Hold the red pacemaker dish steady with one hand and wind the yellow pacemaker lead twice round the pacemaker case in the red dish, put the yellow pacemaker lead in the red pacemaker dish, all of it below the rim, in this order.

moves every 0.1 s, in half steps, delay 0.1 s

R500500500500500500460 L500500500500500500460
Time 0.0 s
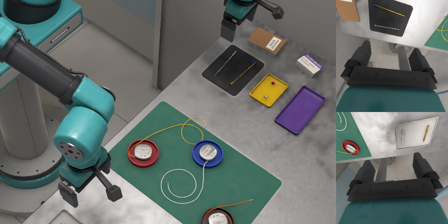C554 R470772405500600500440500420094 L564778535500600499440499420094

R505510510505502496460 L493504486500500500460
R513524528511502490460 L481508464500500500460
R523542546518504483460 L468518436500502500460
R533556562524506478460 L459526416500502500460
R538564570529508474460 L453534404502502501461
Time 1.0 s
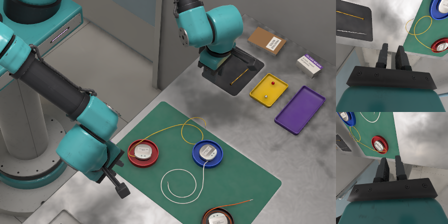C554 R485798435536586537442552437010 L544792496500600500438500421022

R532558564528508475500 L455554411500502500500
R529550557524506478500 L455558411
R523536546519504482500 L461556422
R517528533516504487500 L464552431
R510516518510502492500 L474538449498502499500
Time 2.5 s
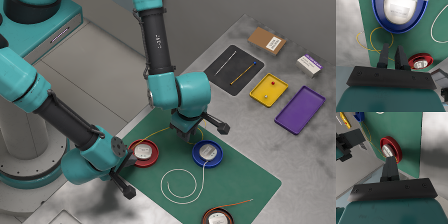C554 R493817449554567551451574454000 L530818470500600500436499423019

R499524497 L499530502
R498516499 L500522500
R500508500
L500504500
R500500500
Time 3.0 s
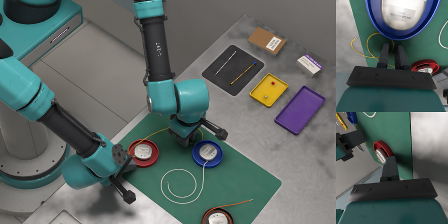C554 R493821449554567550451574454000 L530823470500600500436500423019

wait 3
R500502500
hold
R500502500
hold
R500502500
hold
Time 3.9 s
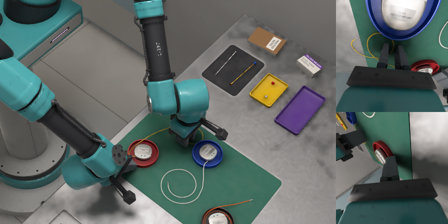C554 R493822449554567551451574454000 L530823470500600500436500423019

R500502500
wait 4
R500502500 L501500503
L502502504
R502502501 L502506501
R500502500 L500510500
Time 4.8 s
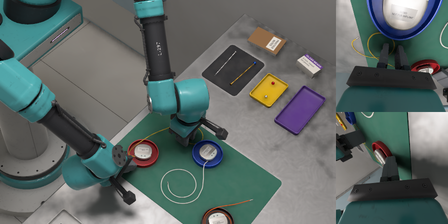C554 R493822449554567550451574454000 L530824470500600500436500423019

R500502500 L500510500
R500502500 L500500500
hold
hold
hold
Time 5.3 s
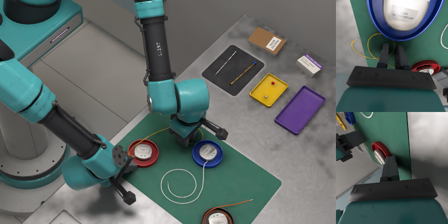C554 R493823449554567550451574454000 L530824470500600500436500423019

hold
hold
L500502500
R500502500 L500504500500500500481
R500504500
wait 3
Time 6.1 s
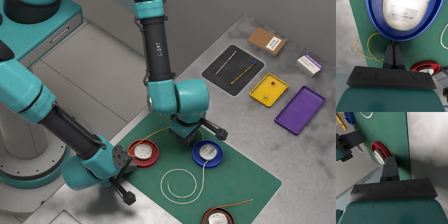C554 R493823449555567551451574454000 L530824470500600499436499423000

hold
L502502501
L502496501
L500488500
L501474498
L501466498
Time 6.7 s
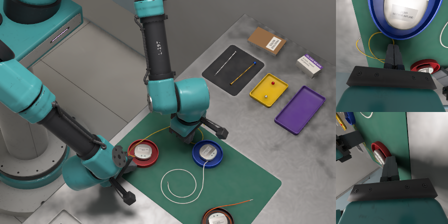C554 R493823449555567551452574454000 L530821470500600500436500423000

L500476500
hold
L500500500
hold
L500498500
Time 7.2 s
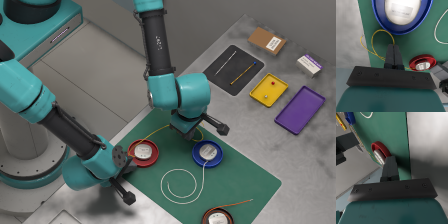C554 R493823449555567551452574454000 L530818470500600500436500423000

L503486499499490502500
L506468499498478503500
L510446495495466504500
L517430489495458504500
L523430472498462503500
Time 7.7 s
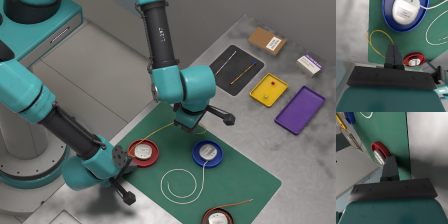C554 R493823449555567551451574454000 L533805468497600496459495409000

L528438454499468502500
L523452446500478500500
L517466449500484500500
L510476459498490499500
L508484469499494497500
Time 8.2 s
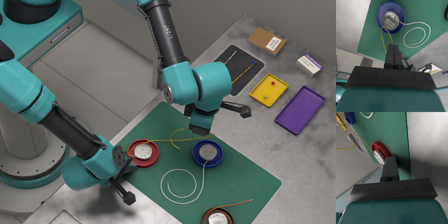C554 R493823449555567551451574454000 L537795457497600495475494403000

L504492483
R500504500
hold
hold
R502502501
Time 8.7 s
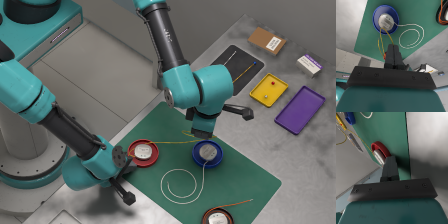C554 R493823449555567551452574454000 L538794455498600495476495403000

hold
hold
hold
R502504501
hold
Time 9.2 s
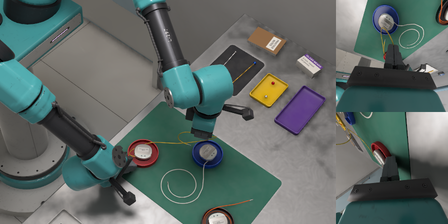C554 R493823449554567551451574454000 L538794455498600495475495403000

R500502500
hold
hold
hold
R502504501
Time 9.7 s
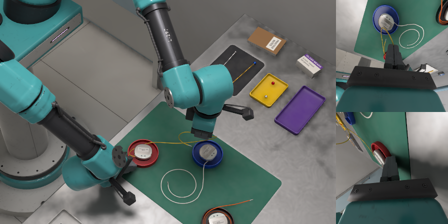C554 R493823449554567551451574454000 L538794455498600495476495403000

R502502501
hold
hold
L494494484502502501500
L486490467503508502500
